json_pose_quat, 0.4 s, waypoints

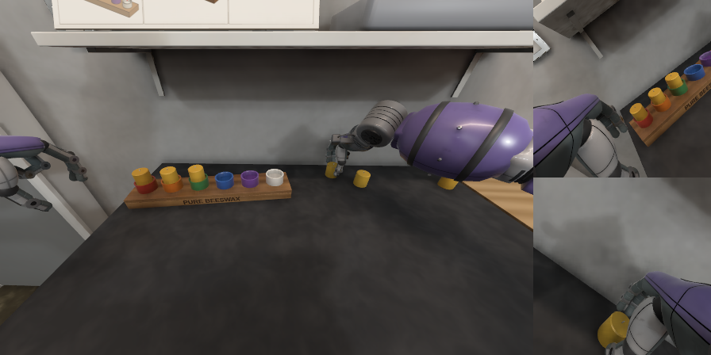R 710 -214 39, 15 0 -99, 99 0 15, 49, tips 15 15 124, 24 79 125, 6 79 125, -10 40 66. L 476 374 132, 20 -2 -98, -97 9 -20, 52, tips 15 -13 124, 24 -80 125, 6 -80 126, -10 -40 66. Base. Head 0 35. Camera 224 0 334, 82 0 -57, 0 -100 0
{"right": {"position": [0.710, -0.214, 0.039], "rotation": [0.053, 0.705, 0.705, 0.054], "gripper": 0.049, "thumb": [0.015, 0.015, 0.124], "index": [0.024, 0.079, 0.125], "middle": [0.006, 0.079, 0.125], "ring": [-0.010, 0.040, 0.066]}, "left": {"position": [0.476, 0.374, 0.132], "rotation": [0.069, -0.669, 0.736, -0.075], "gripper": 0.052, "thumb": [0.015, -0.013, 0.124], "index": [0.024, -0.080, 0.125], "middle": [0.006, -0.080, 0.126], "ring": [-0.010, -0.040, 0.066]}, "base": [0.000, 0.000, 0.000], "head": [0.001, 0.612]}

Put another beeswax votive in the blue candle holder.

{"right": {"position": [0.710, -0.214, 0.035], "gripper": 0.043, "thumb": [0.015, 0.020, 0.124], "index": [0.024, 0.074, 0.125], "middle": [0.006, 0.074, 0.125], "ring": [-0.010, 0.041, 0.066]}, "left": {"index": [0.024, -0.079, 0.125], "middle": [0.006, -0.080, 0.125], "ring": [-0.010, -0.040, 0.065]}}
